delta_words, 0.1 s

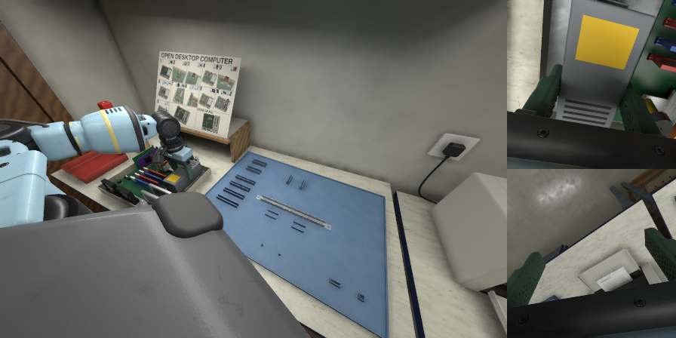R 402 109 -229, 0 100 0, -66 0 75, 110. L -274 451 484, 0 100 0, -91 0 42, 58. Base. Head 49 41. Camera 509, 0 66 75, 100 0 0

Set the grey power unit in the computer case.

R right 0 L down 5 tipaway 0 close 10 B500500500 E499500
